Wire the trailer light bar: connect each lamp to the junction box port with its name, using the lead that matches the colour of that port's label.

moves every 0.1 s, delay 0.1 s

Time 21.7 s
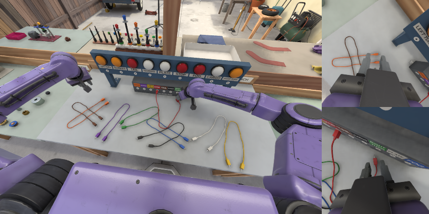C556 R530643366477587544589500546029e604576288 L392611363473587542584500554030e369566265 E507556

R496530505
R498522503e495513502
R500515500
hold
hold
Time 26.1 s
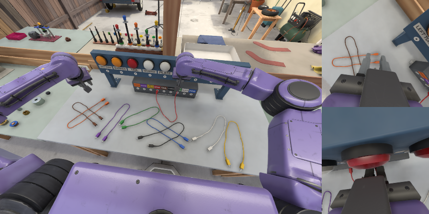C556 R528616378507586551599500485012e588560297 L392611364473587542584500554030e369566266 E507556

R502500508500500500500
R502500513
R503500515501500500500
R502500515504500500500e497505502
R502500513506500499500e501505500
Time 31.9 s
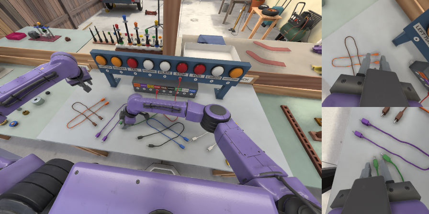C556 R443649316451586486474501597029e550593299 L392611363473587542584500554030e369566265 E507556

R500511500
hold
hold
hold
R500500500500500500471
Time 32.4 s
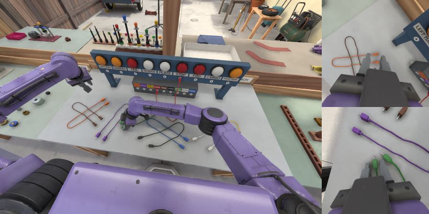C556 R443654316451586486473500596029e549596298 L392611363473587542584500554030e369566265 E507556

hold
hold
hold
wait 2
R501494500500505500500
R502487500500510500500
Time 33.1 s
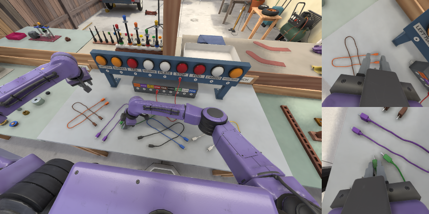C556 R443654316451586486473500596013e549596298 L392611363473587542584500554030e369566265 E507556

R507480501500516500500
R512475503500520500500e522481508
R518474506500523500500e526478508
R523474508500525500500e529477507
R529476511500526500500e530475506
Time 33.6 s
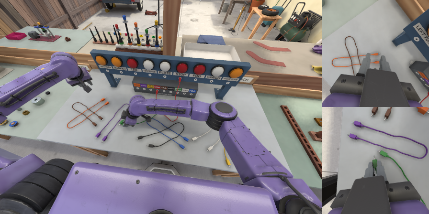C556 R447645317449586498497500600013e555590300 L392611363473587542584500554030e369566265 E507556

R534478513500526500500e533476504
R539481516500526500500e536479501
R544483518499526500500
R547486520499526500500
R550488522499526499500e538482495
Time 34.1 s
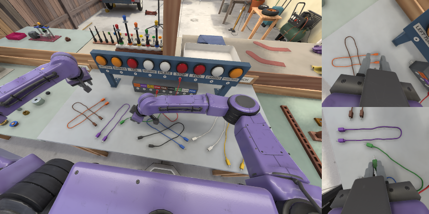C556 R461638323451586516532500595013e569582302 L392611363473587542584500554030e369566265 E507556

R552491524500526499500e537485493
R554493525500526499500e537487491
R555495527500526499500e534489490
R556497528500526500500e532489489
R556499529500526500500e530492488
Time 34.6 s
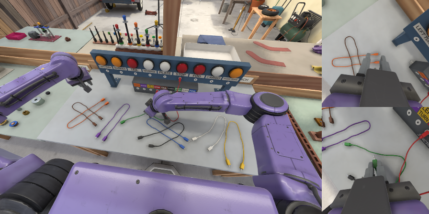C556 R482634333460586532563500578013e584575299 L392611363473587542584500554030e369566265 E507556

R556500530500526500500e529495487
R555502531499526499500
R553504531499526499500
R551506530500526499500
R548507529500526500500e513500493
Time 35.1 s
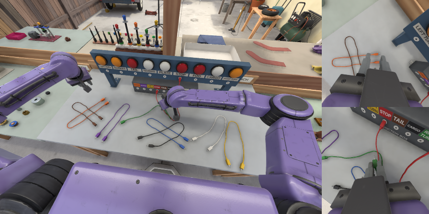C556 R503635345474587543586501551013e595573294 L392611363473587542584500554030e369566265 E507556

R544509528500526500500e509502495
R541511527500526500500e503505497
R536512528500526499500
R532513530500526499500
R526514533500526500500
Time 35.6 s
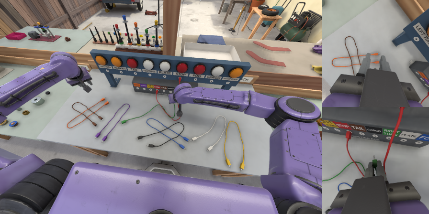C556 R519638356490587549598501518013e598573292 L392611363473587542584500554030e369566265 E507556

R521515534500526500500
R514513530500522500500e480507510
R509510523500516500500
R504506513501510500500
R502503506
